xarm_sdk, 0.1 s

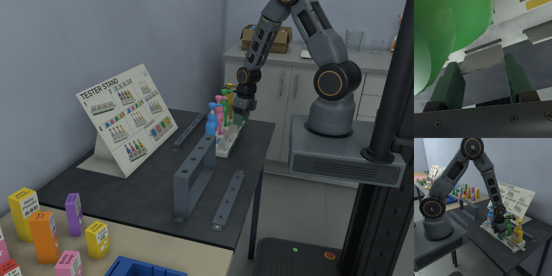R 373 -172 68, 10 -2 -99, -26 -97 0, 52. Base. Camera 229 1121 609, 19 -88 -44, -97 -22 2
arm.set_servo_cartesian([372.8, -172.3, 68.5, -179.8, -6.0, -15.1])
arm.set_gripper_position(469)
base.move(0.0, 0.0, 0.0)

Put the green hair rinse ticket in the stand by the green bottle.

arm.set_servo_cartesian([376.5, -173.3, 61.5, -179.4, -5.9, -15.1])
arm.set_gripper_position(396)
